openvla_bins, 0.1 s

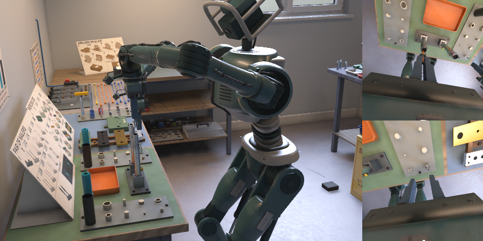R -180 21 1719, 3 95 32, -23 -31 92, 33. L -160 -21 1393, 3 95 32, -23 -31 92, 5. Base. Camera 1498, -3 -95 -33

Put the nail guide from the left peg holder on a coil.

129 138 136 128 128 128 76 128 132 130 128 128 128 0 128 128 128
